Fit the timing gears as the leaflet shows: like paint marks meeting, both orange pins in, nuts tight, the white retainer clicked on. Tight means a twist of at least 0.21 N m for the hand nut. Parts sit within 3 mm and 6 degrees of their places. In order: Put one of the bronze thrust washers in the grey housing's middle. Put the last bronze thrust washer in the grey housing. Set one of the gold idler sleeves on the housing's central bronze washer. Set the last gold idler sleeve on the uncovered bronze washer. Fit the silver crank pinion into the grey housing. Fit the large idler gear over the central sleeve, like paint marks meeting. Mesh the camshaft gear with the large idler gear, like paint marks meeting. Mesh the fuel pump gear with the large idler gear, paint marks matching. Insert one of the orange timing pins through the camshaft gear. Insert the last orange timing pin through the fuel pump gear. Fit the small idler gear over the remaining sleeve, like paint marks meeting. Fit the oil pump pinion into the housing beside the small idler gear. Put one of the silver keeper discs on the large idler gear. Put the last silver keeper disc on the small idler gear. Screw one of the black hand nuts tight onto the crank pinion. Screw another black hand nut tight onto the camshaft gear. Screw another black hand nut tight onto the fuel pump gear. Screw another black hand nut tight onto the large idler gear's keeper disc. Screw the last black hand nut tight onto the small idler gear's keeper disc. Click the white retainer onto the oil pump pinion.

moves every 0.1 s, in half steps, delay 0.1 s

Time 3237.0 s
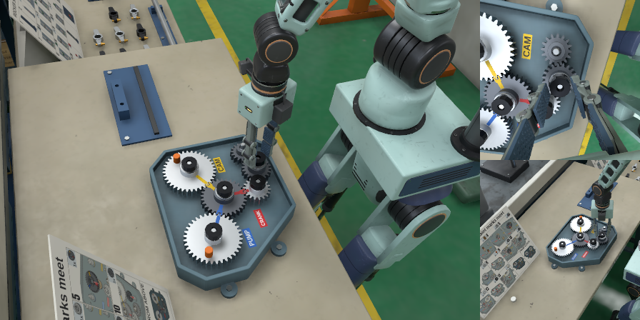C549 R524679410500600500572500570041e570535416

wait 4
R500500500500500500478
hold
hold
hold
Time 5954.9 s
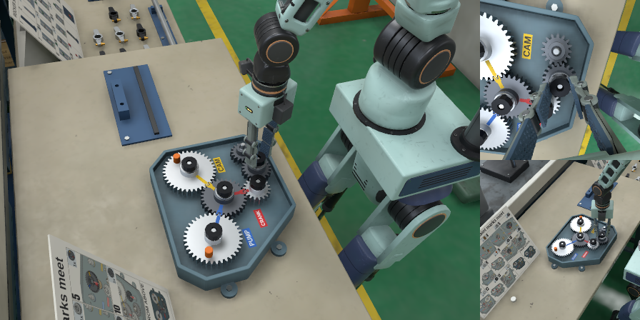C549 R524679410500600500572500570032e570534417

hold
hold
hold
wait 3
R500500500500500500515
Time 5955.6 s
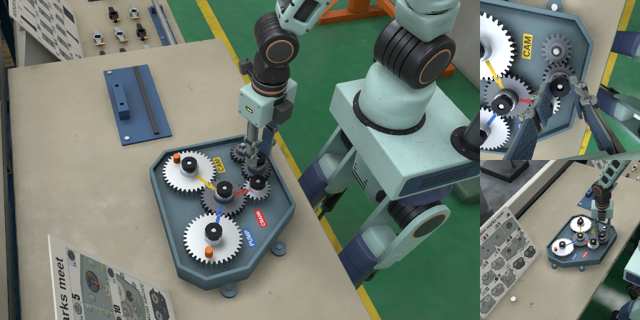C549 R524679410500600500572500570031e570534417

R500500500500500500509
hold
hold
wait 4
R500500500500500500478
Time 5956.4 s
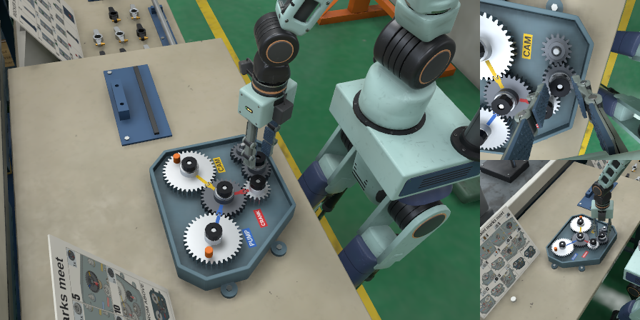C549 R524679410500600500572500570040e570534417

hold
hold
hold
hold
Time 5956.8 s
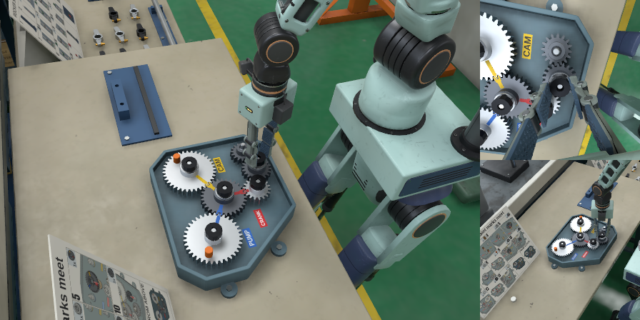C549 R524679410500600500572500570032e570534417

hold
hold
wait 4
R500500500500500500515
R500500500500500500509
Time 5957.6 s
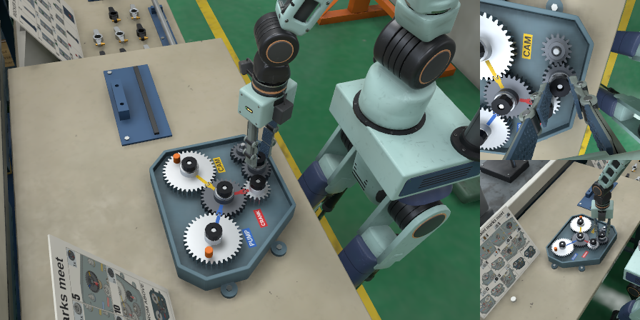C549 R524679410500600500572500570032e570534417

hold
hold
hold
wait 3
R500500500500500500478
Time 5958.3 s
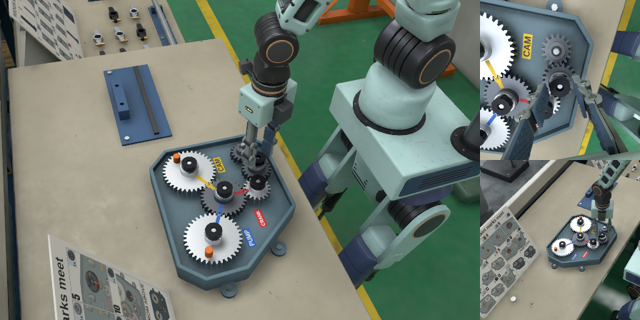C549 R524679410500600500572500570040e570534417

hold
hold
hold
hold
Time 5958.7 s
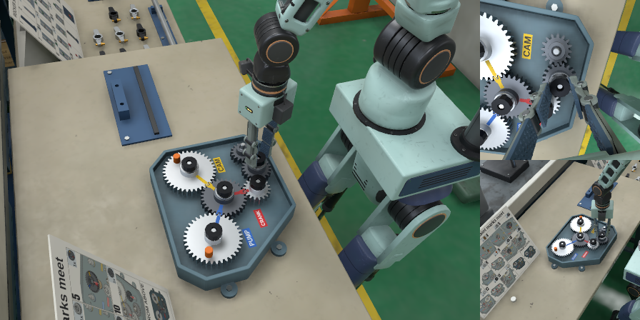C549 R524679410500600500572500570032e570534417

hold
hold
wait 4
R500500500500500500515
R500500500500500500509
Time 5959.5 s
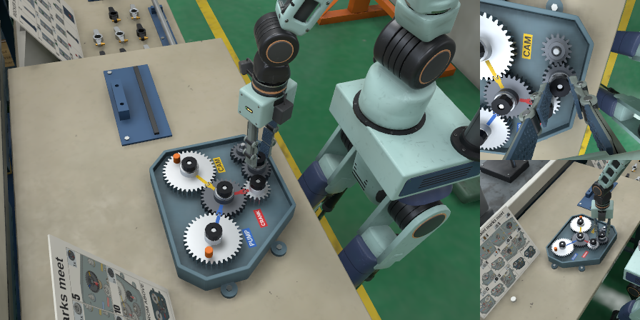C549 R524679410500600500572500570031e570534417

hold
hold
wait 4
R500500500500500500478
hold
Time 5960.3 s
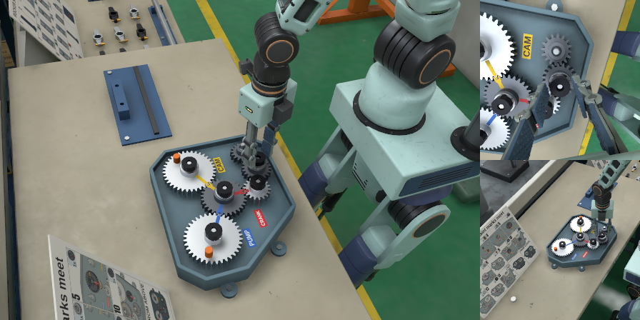C549 R524679410500600500572500570041e570534417

hold
hold
hold
hold
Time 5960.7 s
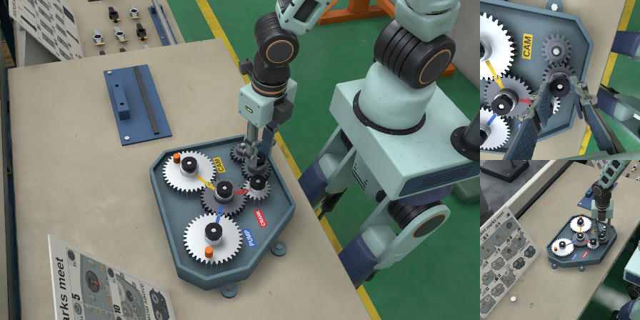C549 R524679410500600500572500570032e570534417

hold
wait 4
R500500500500500500515
R500500500500500500509
hold
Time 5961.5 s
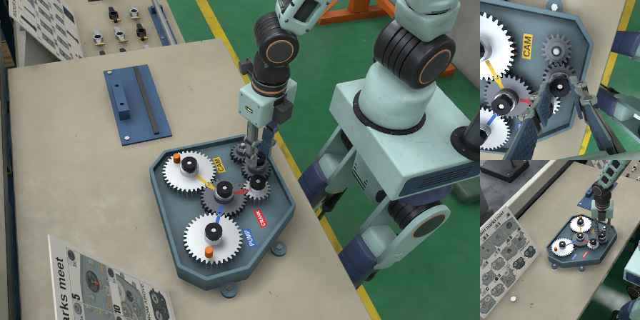C549 R524679410500600500572500570034e570534417

hold
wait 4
R500500500500500500478
hold
hold
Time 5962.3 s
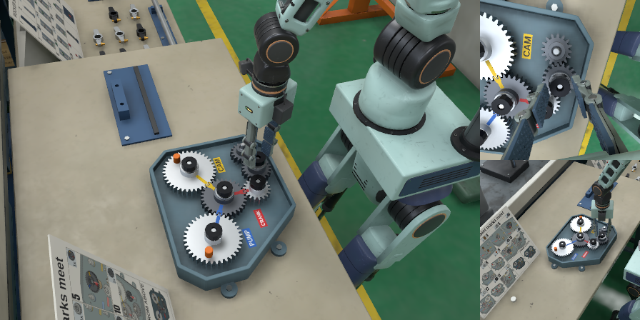C549 R524679410500600500572500570038e570534417

hold
hold
hold
hold
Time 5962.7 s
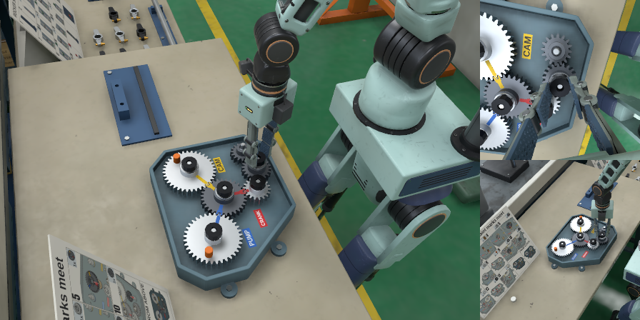C549 R524679410500600500572500570031e570534417

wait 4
R500500500500500500514
R500500500500500500509
hold
hold
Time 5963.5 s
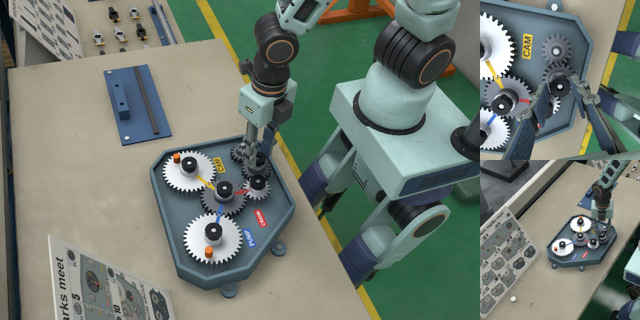C549 R524679410500600500572500570041e570534417

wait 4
R500500500500500500478
hold
hold
hold
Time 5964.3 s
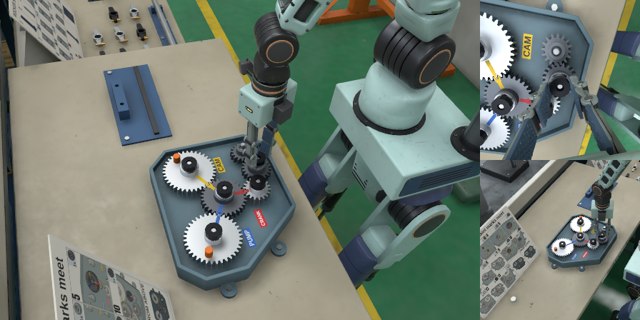C549 R524679410500600500572500570032e570534417

hold
hold
hold
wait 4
R500500500500500500515
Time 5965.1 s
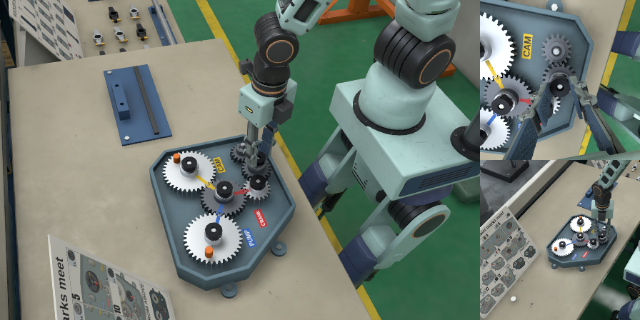C549 R524679410500600500572500570031e570534417

R500500500500500500509
hold
hold
hold
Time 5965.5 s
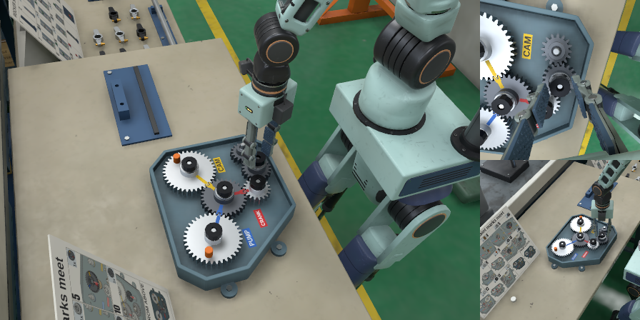C549 R524679410500600500572500570041e570534417

hold
hold
hold
R500500500500500500478
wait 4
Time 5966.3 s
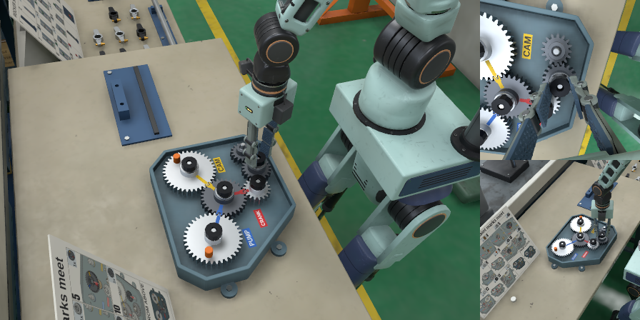C549 R524679410500600500572500570032e570534417

hold
hold
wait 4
R500500500500500500515
R500500500500500500509
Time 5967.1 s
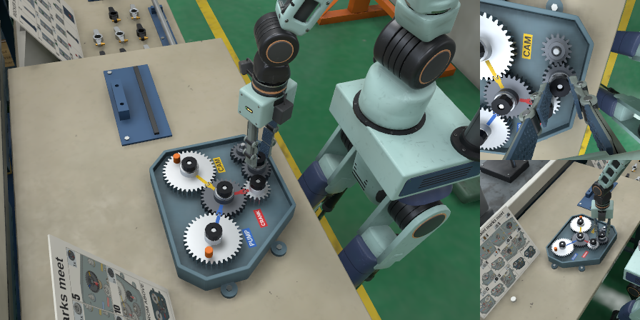C549 R524679410500600500572500570031e570534417

hold
hold
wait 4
R500500500500500500478
hold
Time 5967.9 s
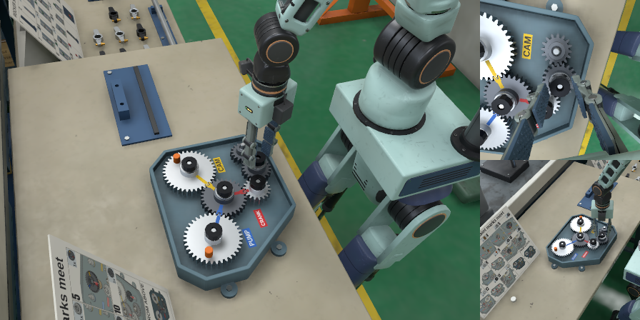C549 R524679410500600500572500570041e570534417

hold
hold
hold
hold
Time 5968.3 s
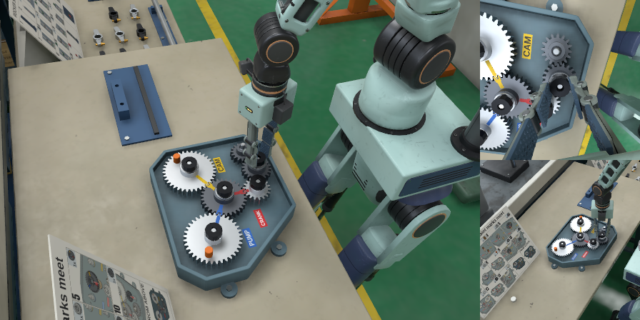C549 R524679410500600500572500570032e570534417

hold
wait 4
R500500500500500500515
R500500500500500500509
hold
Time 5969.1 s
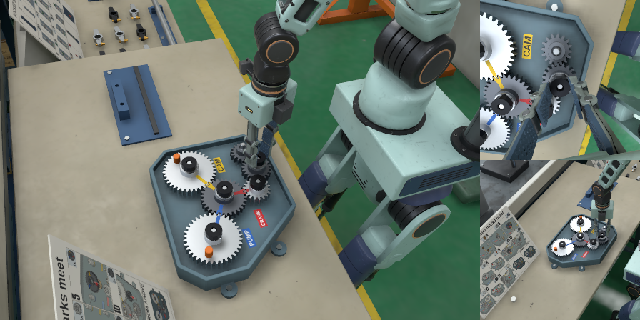C549 R524679410500600500572500570034e570534417

hold
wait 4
R500500500500500500478
hold
hold
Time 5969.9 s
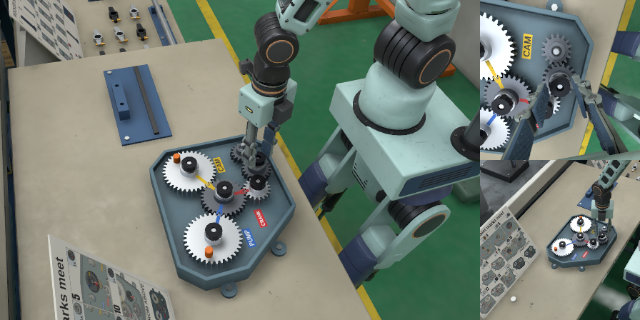C549 R524679410500600500572500570038e570534417

hold
hold
hold
hold
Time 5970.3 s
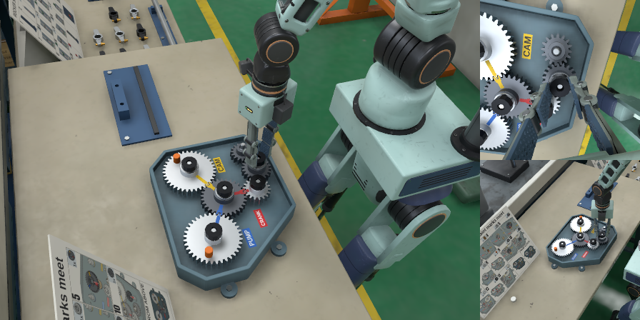C549 R524679410500600500572500570031e570534417

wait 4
R500500500500500500515
R500500500500500500509
hold
hold
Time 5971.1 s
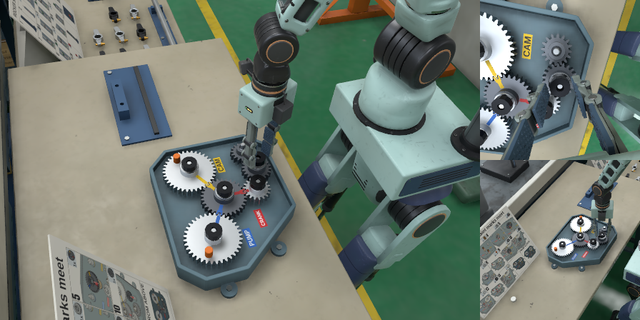C549 R524679410500600500572500570040e570534417

hold
hold
hold
hold
R500500500500500500478
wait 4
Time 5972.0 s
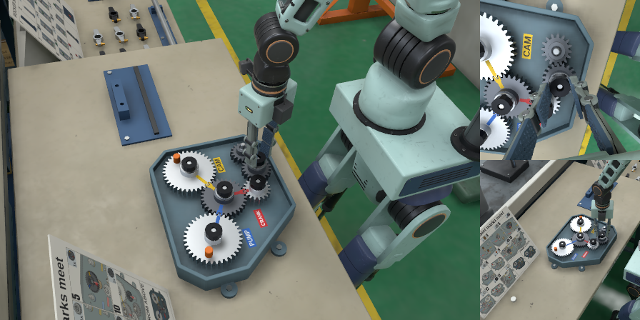C549 R524679410500600500572500570032e570534417

hold
hold
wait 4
R500500500500500500515
R500500500500500500509
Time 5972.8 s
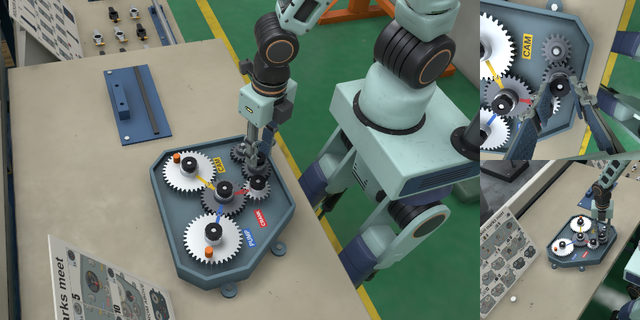C549 R524679410500600500572500570031e570534417

hold
hold
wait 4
R500500500500500500478
hold
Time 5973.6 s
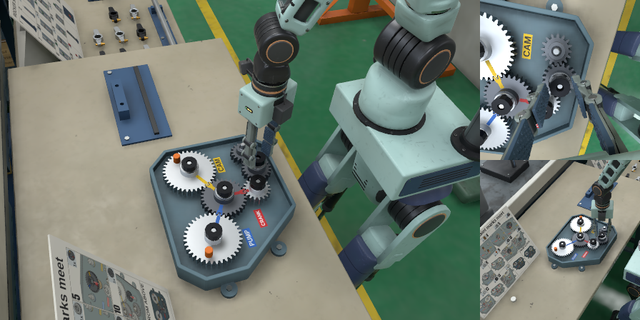C549 R524679410500600500572500570041e570534417

hold
hold
hold
hold
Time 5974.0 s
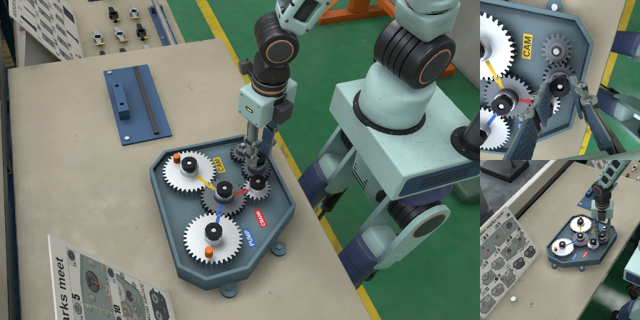C549 R524679410500600500572500570032e570534417

hold
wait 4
R500500500500500500515
R500500500500500500509
hold
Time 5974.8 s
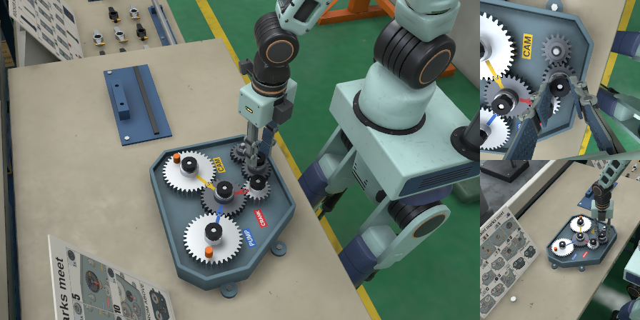C549 R524679410500600500572500570034e570534417

hold
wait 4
R500500500500500500478
hold
hold
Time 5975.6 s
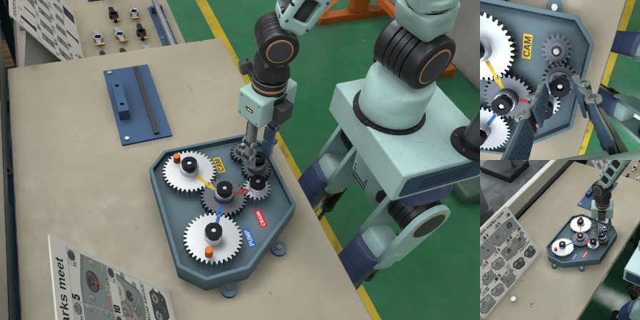C549 R524679410500600500572500570040e570534417

hold
hold
hold
hold
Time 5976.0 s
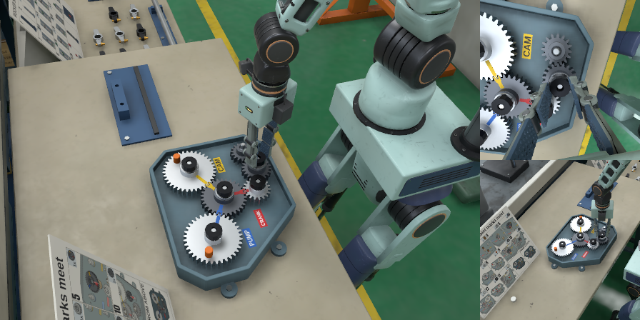C549 R524679410500600500572500570031e570534417

hold
hold
hold
hold
R500500500500500500515
R500500500500500500509
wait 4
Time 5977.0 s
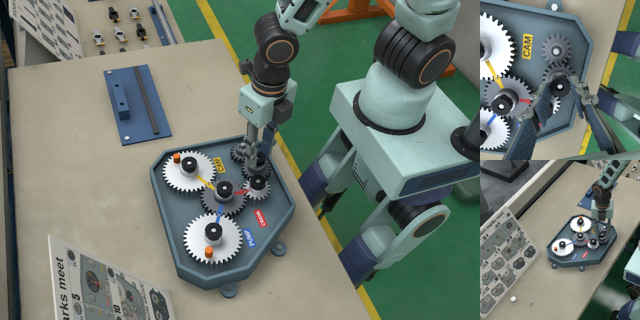C549 R524679410500600500572500570038e570534417

hold
hold
hold
hold
R500500500500500500478
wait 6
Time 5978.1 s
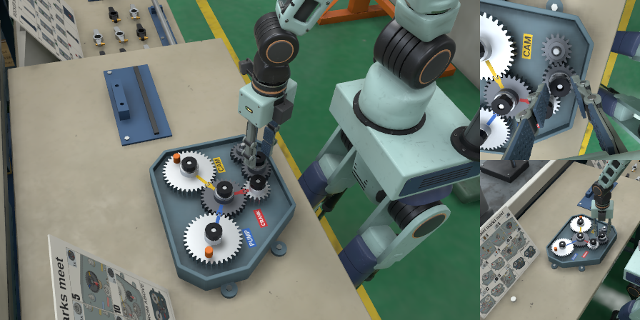C549 R524679410500600500572500570035e570534417

hold
hold
hold
hold
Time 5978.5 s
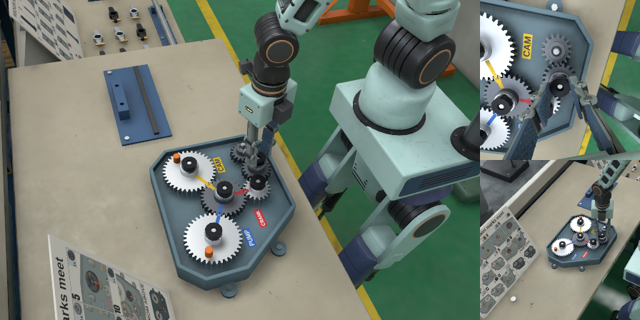C549 R524679410500600500572500570031e570534417

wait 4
R500500500500500500515
R500500500500500500509
hold
hold
hold
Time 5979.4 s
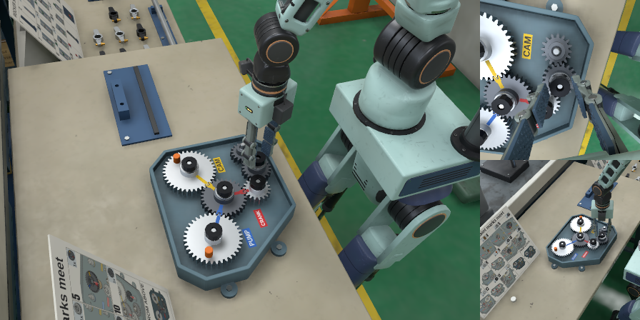C549 R524679410500600500572500570041e570534417

hold
hold
hold
R500500500500500500478
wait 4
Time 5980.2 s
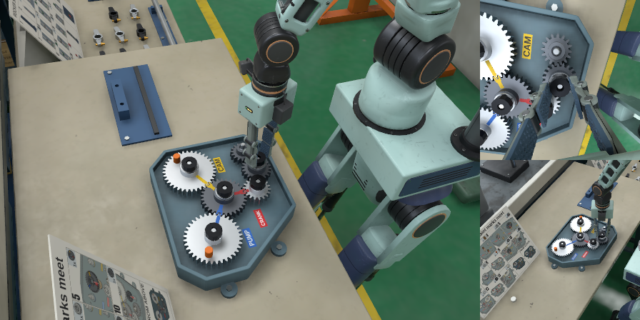C549 R524679410500600500572500570032e570534417

hold
hold
hold
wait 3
R500500500500500500514
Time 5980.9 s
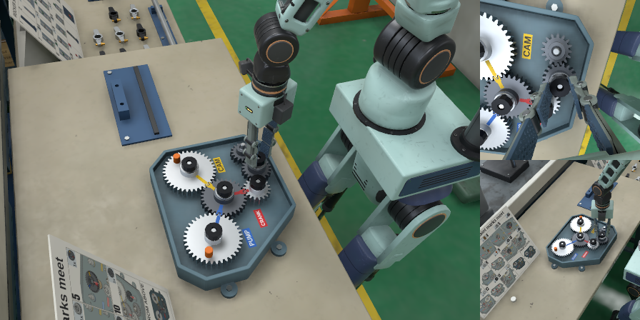C549 R524679410500600500572500570031e570534417

R500500500500500500509
hold
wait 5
R500500500500500500478
hold
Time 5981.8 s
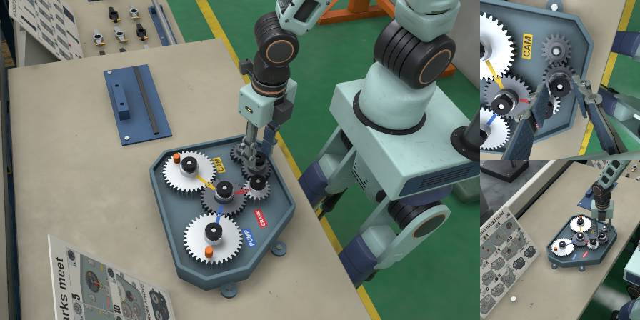C549 R524679410500600500572500570041e570534417

hold
hold
hold
hold
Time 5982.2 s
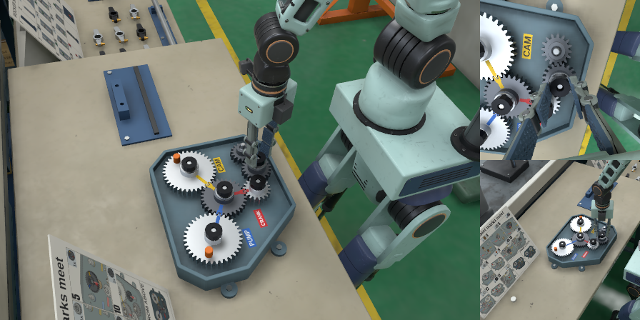C549 R524679410500600500572500570032e570534417

hold
hold
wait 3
R500500500500500500515
R500500500500500500509
